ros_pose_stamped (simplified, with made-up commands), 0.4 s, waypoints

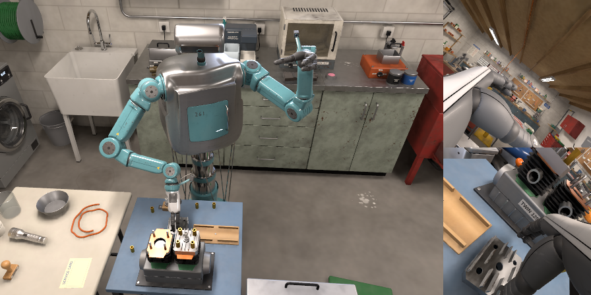R 394 -248 829, 0 1 -100, 94 -33 0, 96, tips 15 -12 123, 21 106 124, 4 107 125. L 512 151 1552, 27 -96 5, -92 -28 -27, 96, tips 15 12 123, 21 -106 124, 4 -106 125. Base. Camera 1383 -418 2015, -73 28 -62, 36 93 0
right_pose: {position: {x: 0.3944, y: -0.2482, z: 0.8292}, orientation: {x: -0.817, y: -0.577, z: -0.003, w: 0.003}}
right_gripper: {position: 0.0960}
right_thumb: {thumb_x: 0.0153, thumb_y: -0.0118, thumb_z: 0.1226}
right_index: {index_x: 0.0213, index_y: 0.1057, index_z: 0.1239}
right_middle: {middle_x: 0.0039, middle_y: 0.1065, middle_z: 0.1255}
left_pose: {position: {x: 0.5118, y: 0.1515, z: 1.5521}, orientation: {x: 0.488, y: -0.485, z: 0.632, w: 0.356}}
left_gripper: {position: 0.0960}
left_thumb: {thumb_x: 0.0151, thumb_y: 0.0119, thumb_z: 0.1231}
left_index: {index_x: 0.0212, index_y: -0.1056, index_z: 0.1243}
left_middle: {middle_x: 0.0041, middle_y: -0.1061, middle_z: 0.1253}
base: {forward: 0.0000, left: 0.0000, turn_left: 0.000}

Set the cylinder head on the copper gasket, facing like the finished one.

right_pose: {position: {x: 0.3952, y: -0.2463, z: 0.7808}, orientation: {x: -0.817, y: -0.577, z: 0.000, w: 0.001}}
right_gripper: {position: 0.0958}
right_thumb: {thumb_x: 0.0154, thumb_y: -0.0120, thumb_z: 0.1225}
right_index: {index_x: 0.0213, index_y: 0.1061, index_z: 0.1248}
right_middle: {middle_x: 0.0040, middle_y: 0.1065, middle_z: 0.1258}
base: {forward: -0.0001, left: 0.0001, turn_left: 0.000}
